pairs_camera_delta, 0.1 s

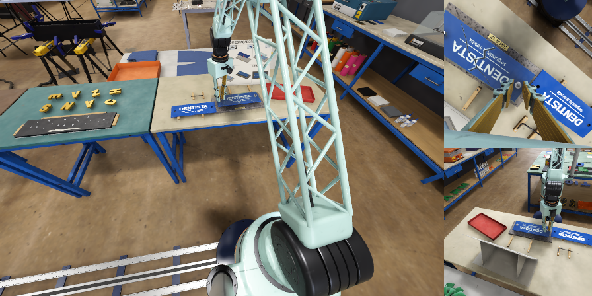R -11 -343 993, 0 58 82, -78 51 -36, 27. Base. Camera 1565, 0 -58 -81

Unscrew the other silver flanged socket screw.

position x=+0 y=+0 z=+0 rotation rx=+0.0 ry=+11.6 rz=+16.3
